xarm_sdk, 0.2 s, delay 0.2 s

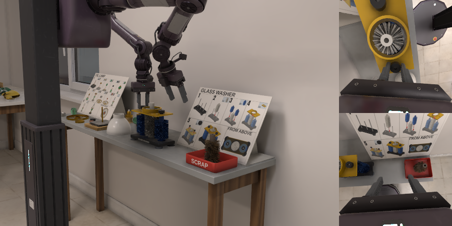R 366 -230 997, 43 0 -90, 1 -100 0, 71. L 444 126 908, 0 0 -100, -95 31 0, 28. Base. Camera -641 -1403 1221, 62 76 -18, 77 -63 1
right.set_servo_cartesian([366.4, -230.4, 996.7, -180.0, -25.5, 0.5])
right.set_gripper_position(549)
left.set_servo_cartesian([444.3, 125.6, 908.3, 179.9, -0.1, -107.9])
left.set_gripper_position(216)
base.move(0.0, 0.0, 0.0)

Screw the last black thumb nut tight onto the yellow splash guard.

right.set_servo_cartesian([366.3, -230.4, 996.1, -180.0, -25.4, 0.5])
left.set_servo_cartesian([445.8, 125.5, 907.7, 179.8, -0.1, -126.2])
left.set_gripper_position(136)
base.move(0.1, 0.0, 0.0)
